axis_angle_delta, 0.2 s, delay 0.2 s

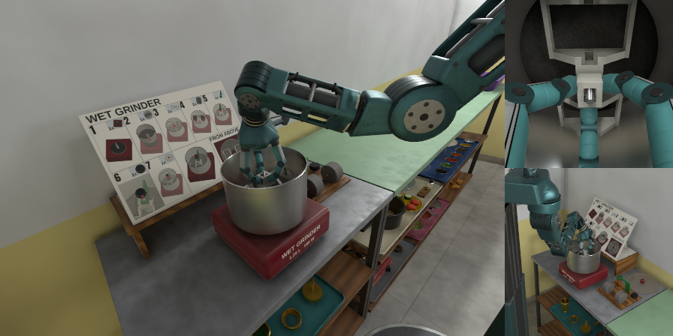R 202 481 198, 0 -2 -100, -97 -26 0, 21, tips 0 -18 151, 18 10 152, -15 9 151. Base. Camera -311 418 514, 86 15 -49, 10 -99 -12

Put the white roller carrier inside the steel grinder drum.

position: 0.0 0.0 -2.3; rotation: -0.11 0.02 0.99 0.4; gripper: 2.3; thumb: 0.1 3.1 -2.1; index: -3.8 -2.5 -3.5; middle: 3.5 -1.8 -2.8
base: 0.0 0.0 0.0
